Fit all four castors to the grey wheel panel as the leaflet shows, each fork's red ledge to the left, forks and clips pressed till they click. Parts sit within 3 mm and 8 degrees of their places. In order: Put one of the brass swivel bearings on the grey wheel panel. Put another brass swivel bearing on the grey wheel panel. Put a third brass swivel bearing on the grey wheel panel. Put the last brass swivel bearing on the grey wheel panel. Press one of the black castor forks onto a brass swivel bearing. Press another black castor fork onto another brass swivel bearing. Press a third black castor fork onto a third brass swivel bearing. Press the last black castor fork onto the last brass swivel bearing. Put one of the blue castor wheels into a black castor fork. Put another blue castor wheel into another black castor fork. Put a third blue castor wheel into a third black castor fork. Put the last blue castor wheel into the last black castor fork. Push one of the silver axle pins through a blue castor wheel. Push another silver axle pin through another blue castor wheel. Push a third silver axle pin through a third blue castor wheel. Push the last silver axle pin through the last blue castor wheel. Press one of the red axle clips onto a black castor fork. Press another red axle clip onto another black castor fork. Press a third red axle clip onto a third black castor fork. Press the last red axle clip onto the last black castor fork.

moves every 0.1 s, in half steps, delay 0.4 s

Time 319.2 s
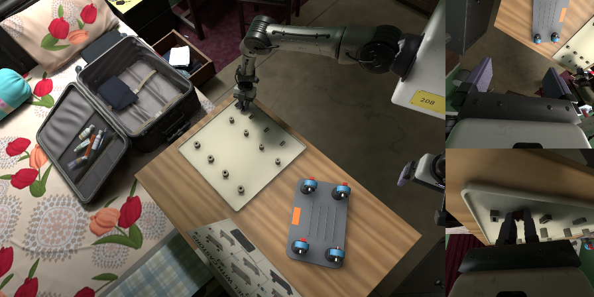C563 R478821455485591461593500463017e504703450 L593696308500600500412500548094e661658264

hold
hold
Re507496510
hold
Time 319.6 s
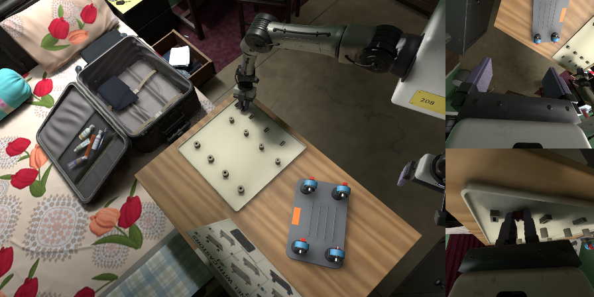C563 R478821456485591461593500463017e505703452 L593696308500600500412500548094e661658264

Re508498512
hold
R500500500e505502509
R499498498e505498511
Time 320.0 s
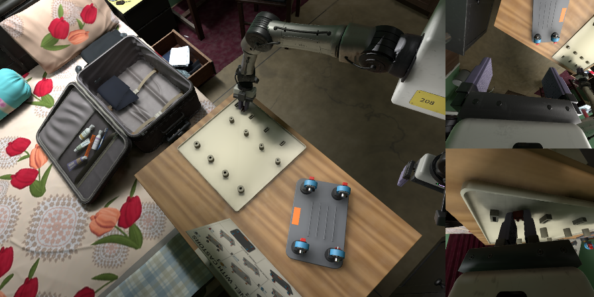C563 R478821455485591461593500463017e507702454 L593696308500600500412500548094e661658264

R501488502e500486504
R500474500502498499500
R502448490504490498500
R511428481508480498500
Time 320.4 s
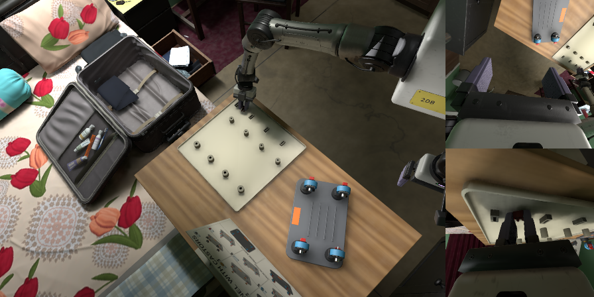C563 R478821455485591461593500463017e508703456 L593696308500600500412500548094e661658264

R525420456514468497500
R542426427520460494500
R551444407522452495500
R557464399525446496500
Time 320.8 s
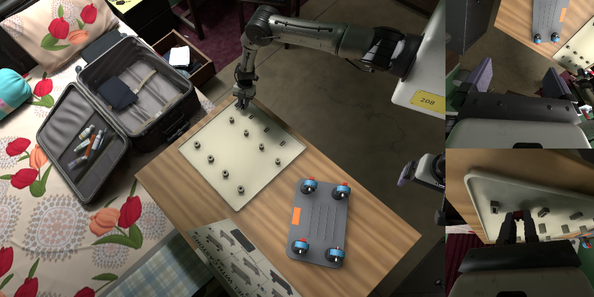C563 R479813454487592462595500468017e503691451 L593696308500600500412500548094e661658264

R560480398527442500500
R557490397529440503500
R555496400528440506500
R550500405525440510500
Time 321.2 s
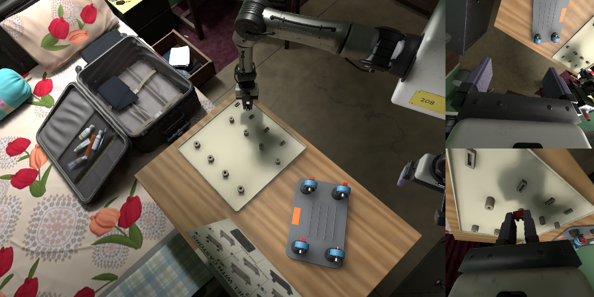C563 R487799438499597475600501499017e498672439 L593696308500600500412500548094e661658264

R546500409525440514500
R542500411524440517500
R541500412522440520500
R540500415518440522500
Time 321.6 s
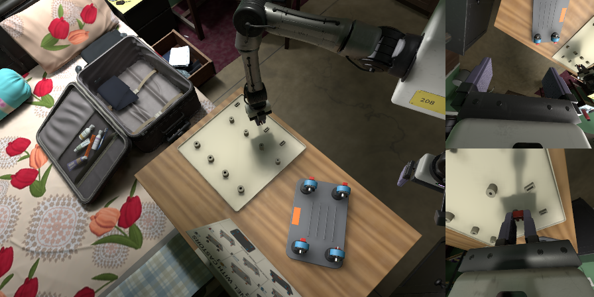C563 R498797419503600494593500537017e499671440 L593696308500600500412500548094e661658264

R538500416515442526500
R536500412514442527500
R537500409512440528500
R538500407508440529500
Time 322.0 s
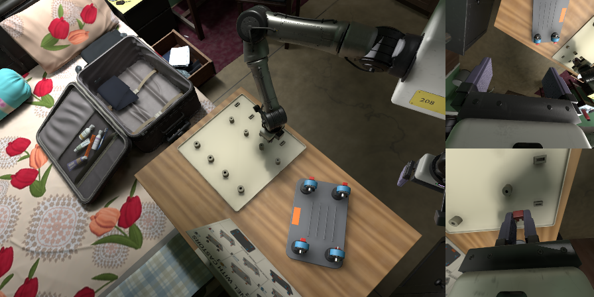C563 R508797399489599510566500575017e501690447 L593696308500600500412500548094e661658264

R540500406504440529500
R541498405501440529500
R540498403497440529500
R541498400494440528500
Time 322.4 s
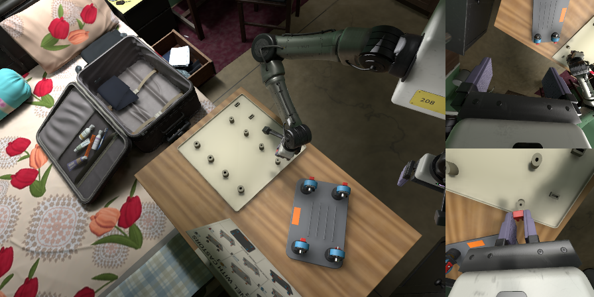C563 R516796380466594510527500596017e511723449 L593696308500600500412500548094e661658264

R545498399491440527500
R547496398487440527500
R551496393483438524500
R553498388482438522500
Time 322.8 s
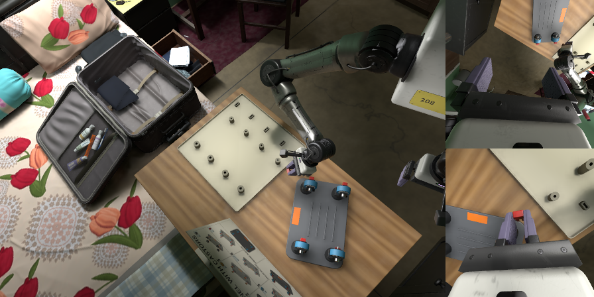C563 R525796360446583491483500598017e517741437 L593696308500600500412500548094e661658264

R556498384480440519500
R559498382479442515500
R562500383478446514500
R561504386479450511500
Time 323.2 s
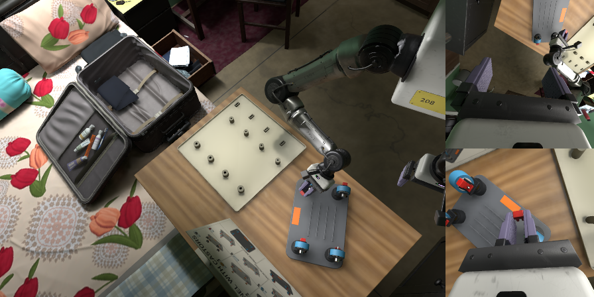C563 R536795337442569458441500581017e520750425 L593696309500600500412500548094e661658264

R556508398483460506500
R546512414487468502500
R530516444491478500500
R514520470495488498500
